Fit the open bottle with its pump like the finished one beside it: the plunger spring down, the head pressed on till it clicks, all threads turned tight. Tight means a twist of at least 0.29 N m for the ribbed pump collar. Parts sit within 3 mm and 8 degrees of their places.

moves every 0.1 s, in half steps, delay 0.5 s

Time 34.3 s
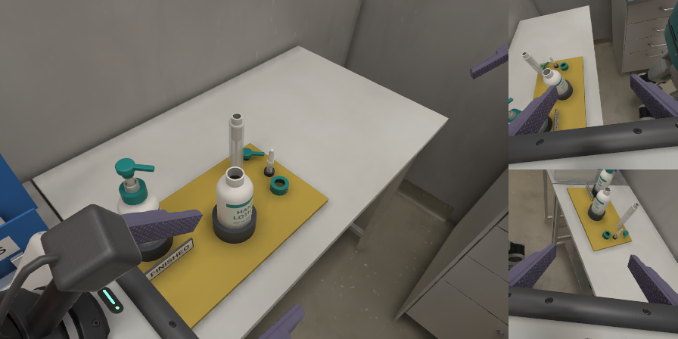C547 R599575359425566494473478594128e696589355 L498575287551563558572505431128e486576190

hold
B505500505
B518500518
B534501534
L494504503 B546502546
R494502503 B551502551
B549502548
B539502539
B524501524
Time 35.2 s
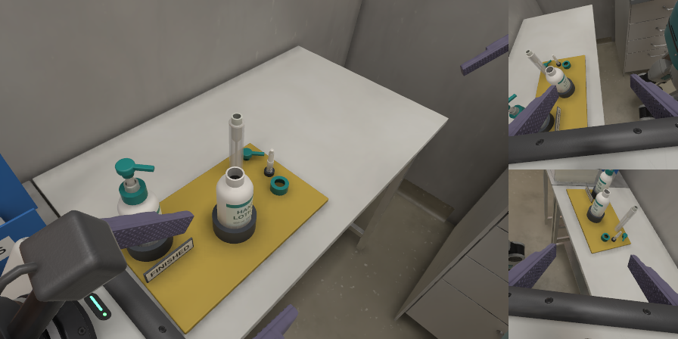C547 R593575362425566492470477593128e692589360 L495574286549563560575506434128e486576190

R505498497
L507496498
hold
hold
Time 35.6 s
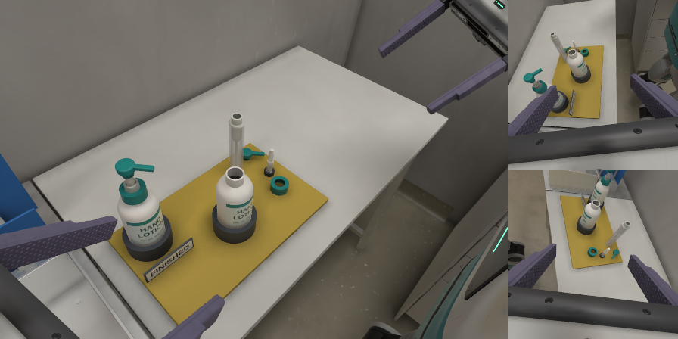C547 R563575376427566481456478587128e662589387 L477575286540563567584505445128e483576189

hold
hold
L500500500
hold
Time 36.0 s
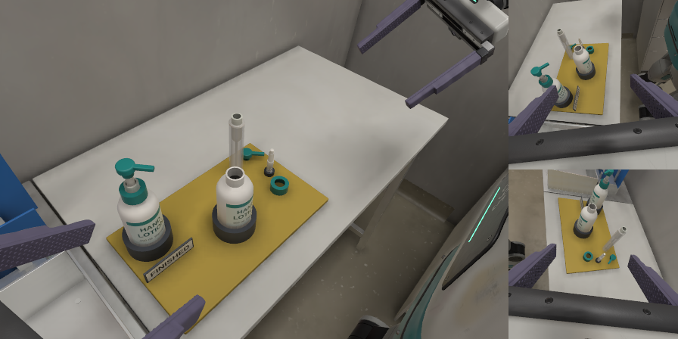C547 R558575377428566479454477586128e653589394 L474575285538563568585505448128e482576189

hold
hold
R457520506496510502460
R412540513492520501460
R388548517487528503460e442518514
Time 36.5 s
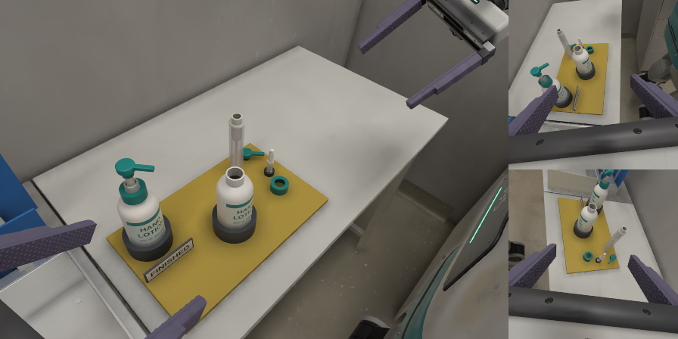C547 R558575377428566479454478586128e653589393 L474575285538563568585505448128e482576188

R384548519486534504460e426532512
R381548519483536505460e418540505
R381546519482538506471e414542497
R381548519482536509500e415546487
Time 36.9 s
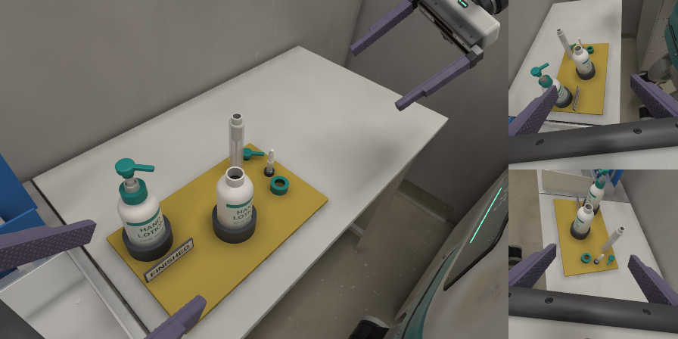C547 R551578378427565481459479589128e652590394 L474575285538563568585505448128e482576188

R385550517485532509500
R405548512489524507500
R430540507493516505500
R461526504
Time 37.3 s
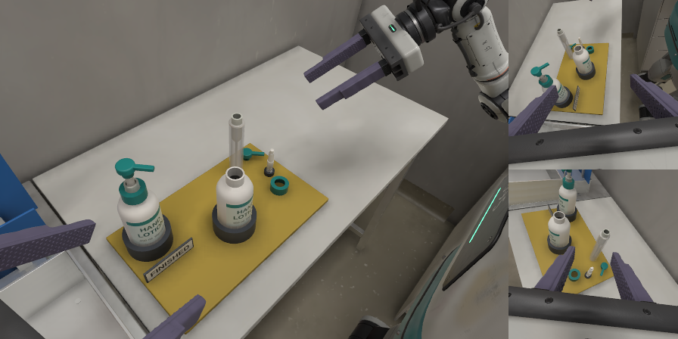C547 R530587381423563490478488597064e637595396 L474575286538563568585505448128e482576188

R485512503
R496504502
hold
hold
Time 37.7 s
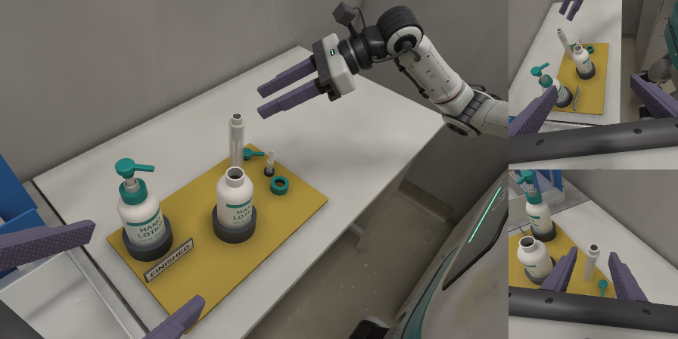C547 R506598385419559501501499600056e619604393 L474575286538563568585505448128e482576188

hold
hold
R479516501
R460532501500502500500
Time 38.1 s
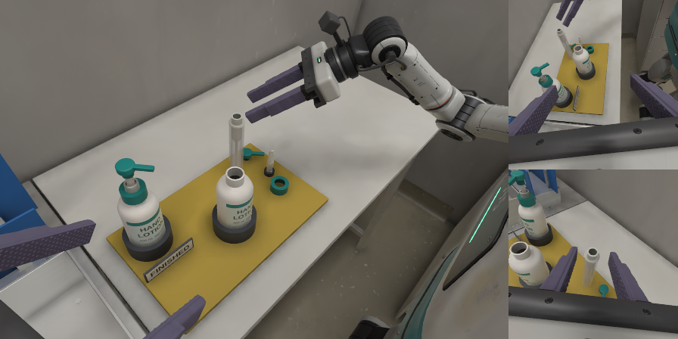C547 R500601385418558503504500600056e616606391 L474575285538563568585505448128e482576188

R460532501
R470522502
R484510500
R494502501
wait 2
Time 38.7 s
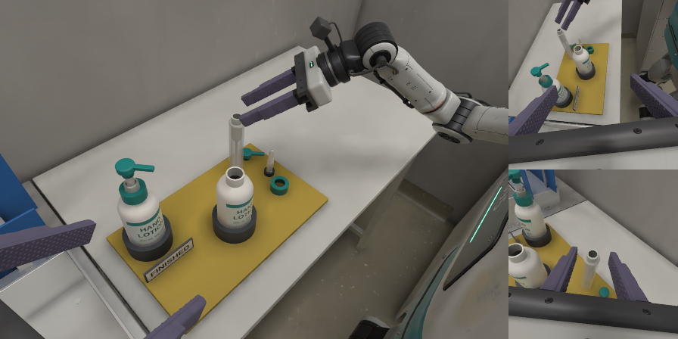C547 R496605385418558504504500600056e613608390 L474575286538563568585505448128e482576188

R500500500500500500460
R500500500500500500460
R500500500500500500460
R500500500500500500460
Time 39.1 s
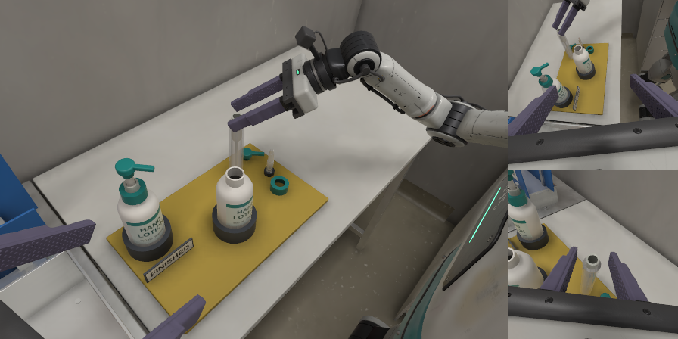C547 R492608386418558504505500600056e610609389 L474575285538563568585505448128e482576188

hold
hold
R500474500
R500426500
R500386500
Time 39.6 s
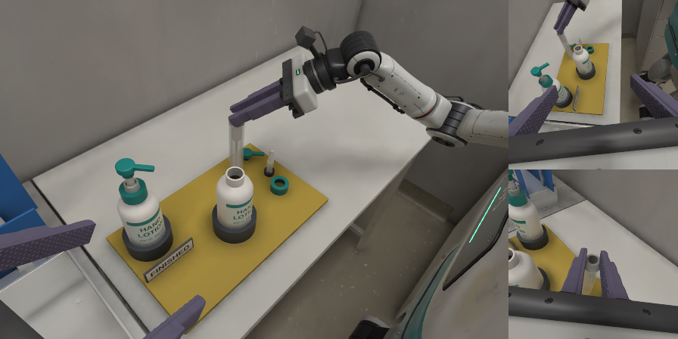C547 R492608386418558504505500600022e610609389 L474575285538563568585505448128e482576188

R501372498
R501370496500498500500
R500372487500492500500
R500390462500488500500
R500416425500482500500e448450494
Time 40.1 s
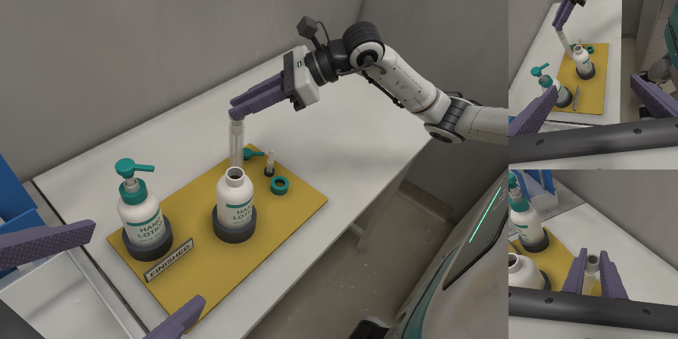C547 R492600386418557504505500600022e608605391 L474575286538563568585505448128e482576188

R501452395500478500500
R500488376500476500500
R501514382500478500500
R501526400499484502500
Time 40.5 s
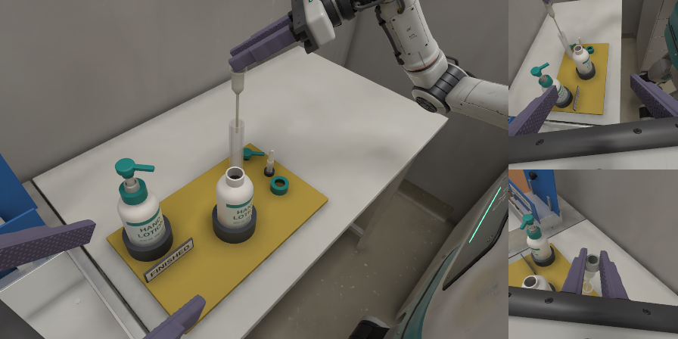C547 R492572384418558502502500600022e596589395 L474575286538563568585505448128e482576188

R502524432499490502500
R501514467500494500500
R499504492
hold
